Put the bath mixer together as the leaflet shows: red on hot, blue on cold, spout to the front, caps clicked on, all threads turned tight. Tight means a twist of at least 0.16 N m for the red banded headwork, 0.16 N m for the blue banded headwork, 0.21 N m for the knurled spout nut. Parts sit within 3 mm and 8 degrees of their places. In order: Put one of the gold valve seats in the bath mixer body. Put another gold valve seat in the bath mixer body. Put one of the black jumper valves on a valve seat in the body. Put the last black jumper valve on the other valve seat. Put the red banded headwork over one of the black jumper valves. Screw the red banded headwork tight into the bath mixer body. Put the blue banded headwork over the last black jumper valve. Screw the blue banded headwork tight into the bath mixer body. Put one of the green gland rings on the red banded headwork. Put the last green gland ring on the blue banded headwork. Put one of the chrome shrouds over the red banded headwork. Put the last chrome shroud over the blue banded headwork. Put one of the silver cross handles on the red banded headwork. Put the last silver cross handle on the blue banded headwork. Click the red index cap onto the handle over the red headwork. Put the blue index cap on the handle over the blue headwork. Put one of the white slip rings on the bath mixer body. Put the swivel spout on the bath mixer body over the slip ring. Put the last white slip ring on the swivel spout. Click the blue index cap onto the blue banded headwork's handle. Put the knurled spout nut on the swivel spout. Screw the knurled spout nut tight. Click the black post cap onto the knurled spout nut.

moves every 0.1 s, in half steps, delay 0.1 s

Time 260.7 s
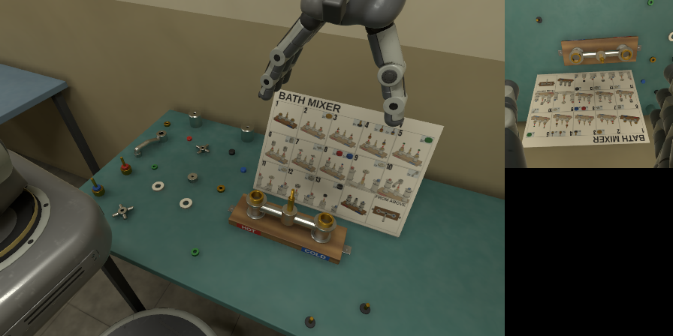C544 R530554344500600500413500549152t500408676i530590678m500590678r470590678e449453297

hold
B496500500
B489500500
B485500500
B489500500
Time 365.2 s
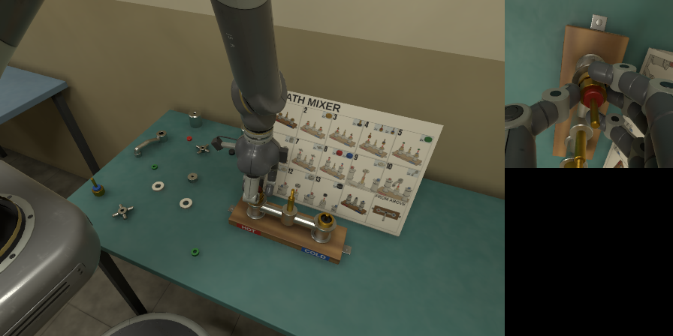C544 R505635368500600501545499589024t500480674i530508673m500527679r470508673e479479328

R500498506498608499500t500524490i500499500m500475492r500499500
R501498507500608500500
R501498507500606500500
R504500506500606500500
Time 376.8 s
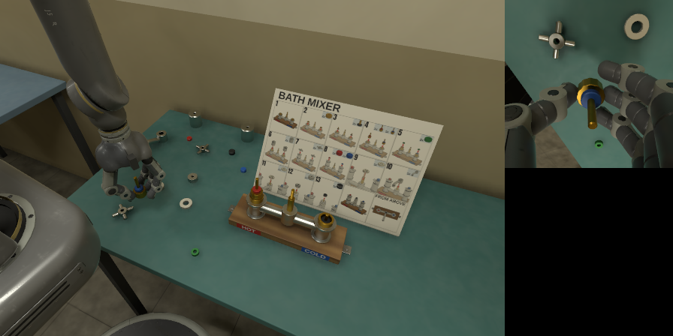C544 R432638370500600500573500569026t500476676i530518677m500526679r470518677e430472354

R586470468498462499500
R587470471500462500500
R587470471500462500500t500505498e555480438
R587470471500462500500t500506498i500499500m500493498r500499500e541482441
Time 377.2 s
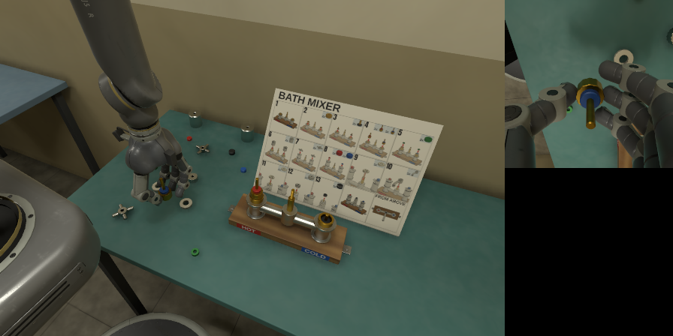C544 R453631362500600500546500589027t500475676i530519677m500525678r470519677e450466338

R588470473498460499500t500507498e537484440
R590472474499460497500e532488442
R590472476500462500500i500499500m500492498r500499500e525490448
R589472478500462500500
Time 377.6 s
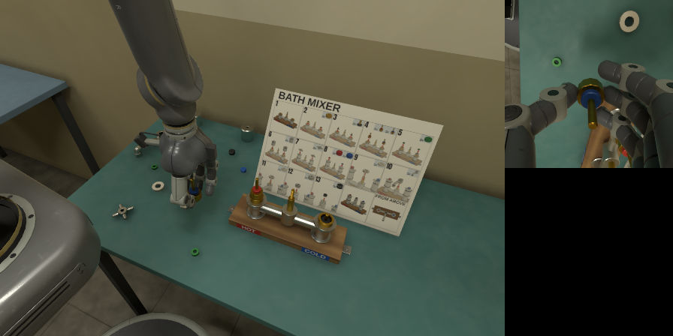C544 R473624356500600500517500599026t500476676i530518677m500526679r470518677e457463324

R590472480500462500500t500505499m500493498
R593474479498462499500t500504499
R592476481498460499500t500503499i500501500r500501500
R592478486501460498500
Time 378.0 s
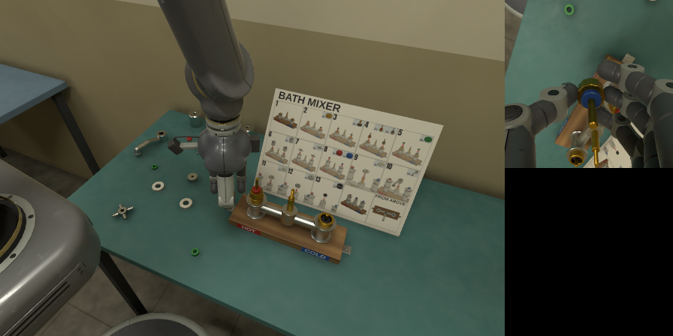C544 R494618352499600500487500599026t500476676i530518677m500526679r470517677e465463313

R594480486501462498500t500502499m500494498
R594482486500462500500
R594486491500462500500t500503499
R597490494501462498500t500505498m500493498
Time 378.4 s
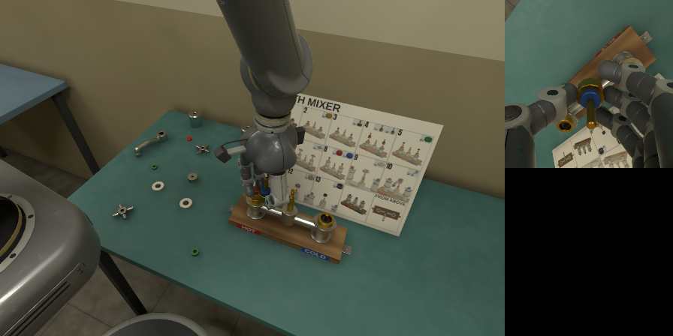C544 R512615349499600500462500592027t500475676i530518677m500525678r470518677e471466307

R598498499499462497500t500506498i500499500r500499500
R596506502498464499500
R592518507500466500500t500506498m500492498
R583530508501470498500
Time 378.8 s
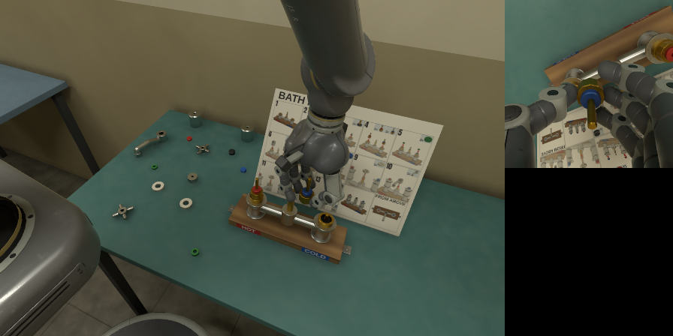C544 R536616349499600500434500575026t500476676i530518677m500525678r470518677e486476302

R563544508501478498500
R542550508501484498500
R519542506t500505499
R505528504
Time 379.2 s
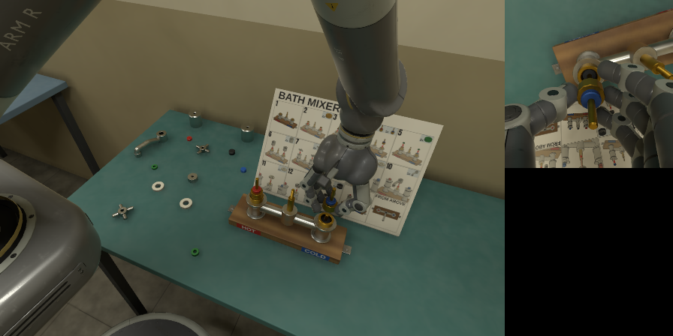C544 R547625351499600500425499566026t500476676i530518677m500526678r470517677e494485303

R499512502
Rm500493498
Rt500504499i500501500r500501500
hold
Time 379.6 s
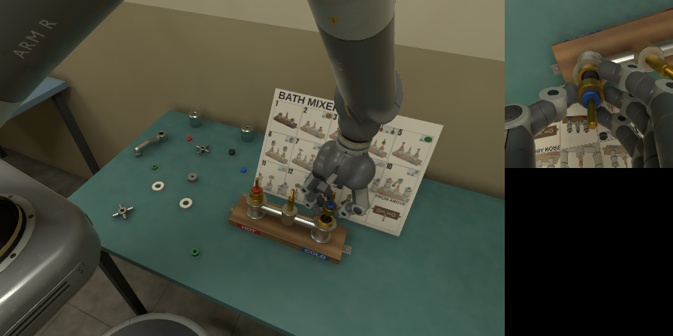C544 R547628351500600500425500567026t500476676i530518677m500526678r470518677e496488304

R500500500t500503499m500494498
R500504500
R500510500
R500518500t500504499m500493498
R500524500502498501500
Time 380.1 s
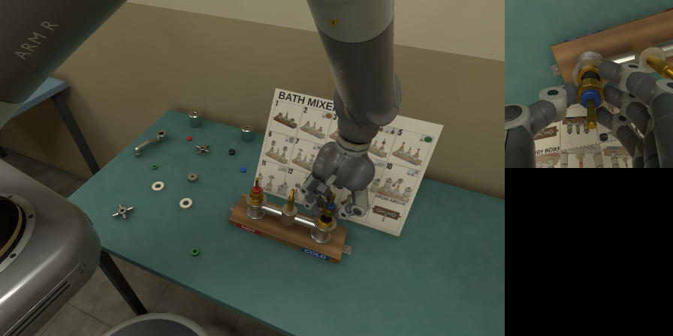C544 R547629351500600500425500567026t500476676i530518677m500526678r470518677e497489305

R500520500
R500516500
R500512500
R499510502
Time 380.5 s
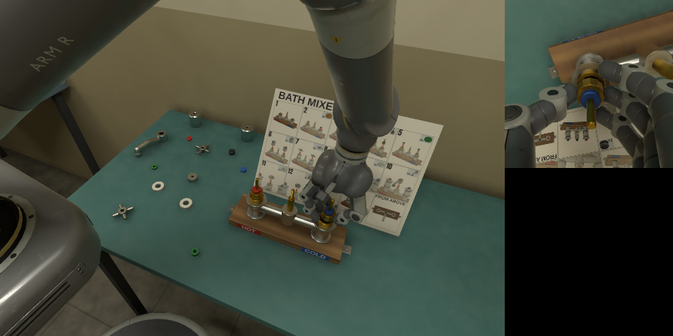C544 R547634351499600501425499566026t500476676i530518677m500526678r470518677e499492305

R500504500
hold
hold
R500502500500526500500
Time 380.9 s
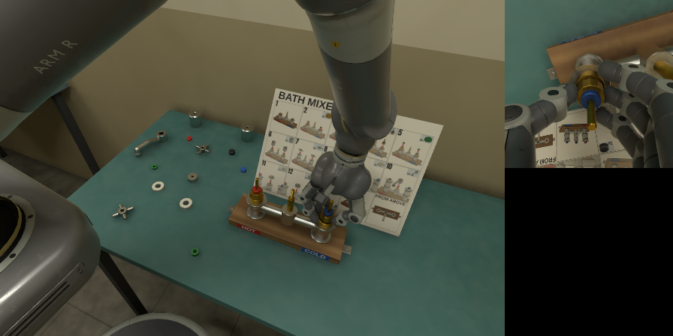C544 R547635351500600501425499566026t500476676i530518677m500526678r470518677e499492305

R498502499500556500500
R498502499500580500500
R498502499500598500500
R498502499500606500500
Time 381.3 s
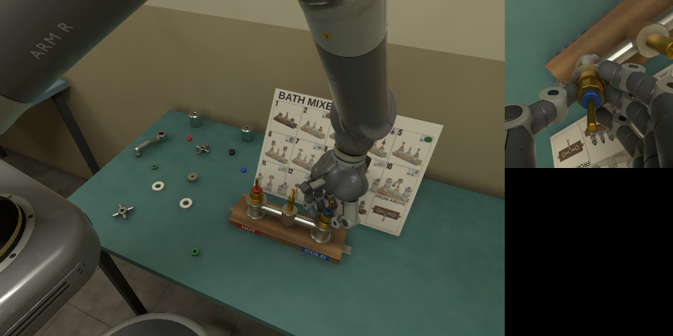C544 R546635351500600501474499596026t500476676i530518677m500526678r470518677e496490311

R498502499500606500500
R498502499500606500500
R498502499500608500500
R499500502500608500500
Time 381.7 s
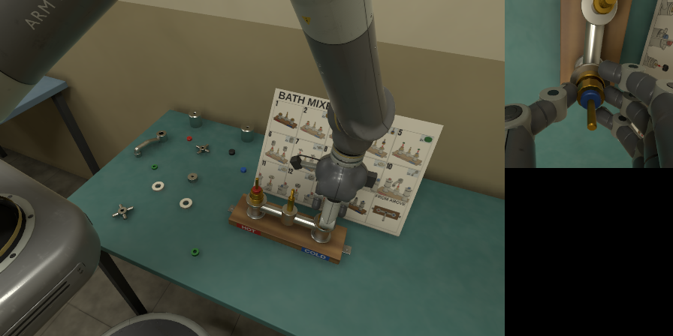C544 R546635351501600501553499585026t500476676i530518677m500526678r470518677e492488319

R499500502500606500500
R499502502500606500500e486500535
R499502502500606500500
R500500500500606500500
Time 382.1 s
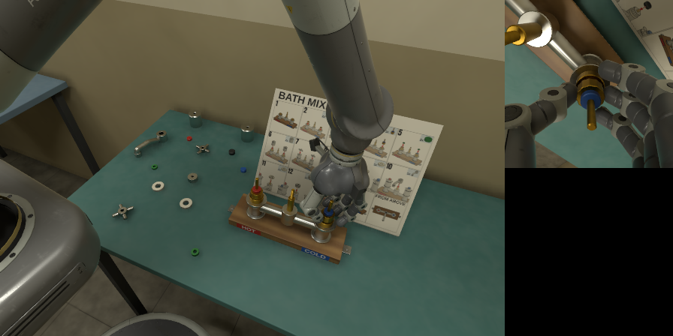C544 R546635351501600500598499518026t500476676i530518677m500525678r470518677e489488328

R499500502500606500500
R501502503500606500500
R502502501500606500500
R502500501500606500500
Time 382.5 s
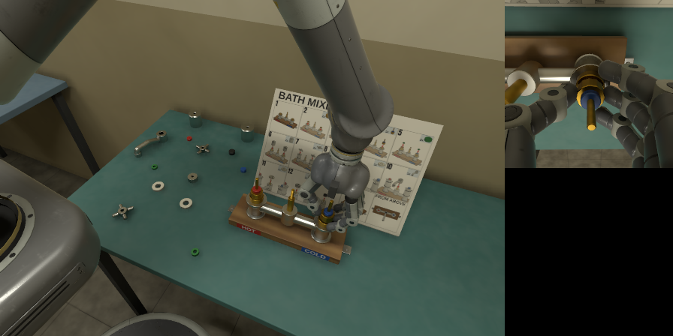C544 R546635352501600500579499439026t500476676i530518677m500525678r470518677e484490338

R502500501500606500500
R502502501500604500500
R502500501498604499500
R502500501498606499500
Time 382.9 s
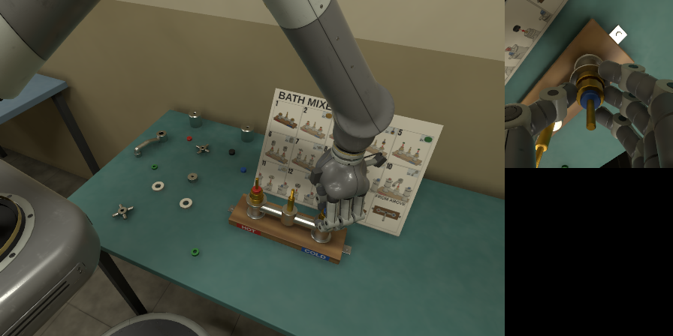C544 R547635352500600499509499400026t500476676i530518677m500525678r470518677e479493348

R503502499500606500500
R503500499500606500500
R501500498500602500500
R501500498500584500500
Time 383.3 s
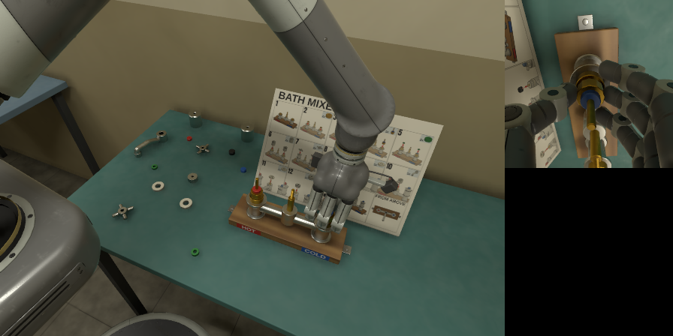C544 R547635352499600499441499420026t500476676i530518677m500525678r470518677e476498355

R500500500500562500500
R500500500498534499500
hold
hold
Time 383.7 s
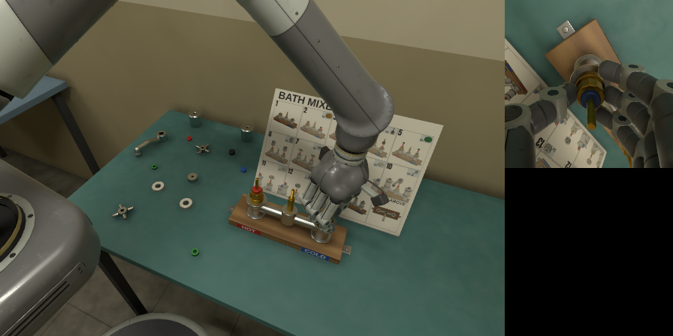C544 R547635352499600499414499449026t500476676i530518677m500525678r470518677e473502361

Rt500503499m500495499
Rt500501500m500498500
R500500500t500499500i500501500m500501500r500501500
Rt500498500i500503500m500502500r500503500
Rt500496500i500504500m500503500r500504500
Rt500495500i500505500m500504500r500505500
Rt500493500i500508501m500505500r500508501
